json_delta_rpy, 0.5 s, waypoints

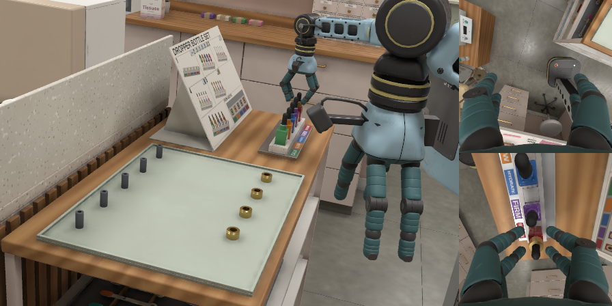R 218 -723 969, -1 0 -100, 90 -44 -1, 31, tips 19 -24 131, 19 24 131, -19 24 131, -19 -24 131. L 357 403 1162, 0 0 -100, 0 -100 0, 112, tips 19 66 131, 19 -66 131, -19 -66 131, -19 66 131. Base. Camera 585 973 1459, -10 -92 -38, -99 6 10

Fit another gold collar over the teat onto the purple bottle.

{"right": {"position": {"x": 25.8, "y": 77.1, "z": 41.3}, "rotation": {"roll": -0.1, "pitch": 0.0, "yaw": 34.8}, "grip": 0.29, "thumb": {"thumb_x": 0.0, "thumb_y": -0.1, "thumb_z": 0.0}, "index": {"index_x": 0.0, "index_y": 0.7, "index_z": 0.8}, "middle": {"middle_x": 0.0, "middle_y": -0.1, "middle_z": -1.5}, "ring": {"ring_x": 0.0, "ring_y": 0.2, "ring_z": 0.5}}, "left": {"position": {"x": 0.2, "y": 0.8, "z": -0.4}, "rotation": {"roll": 0.0, "pitch": -0.1, "yaw": 0.0}}, "base": {"forward": 0.0, "left": 0.1, "turn_left": 0.0}}
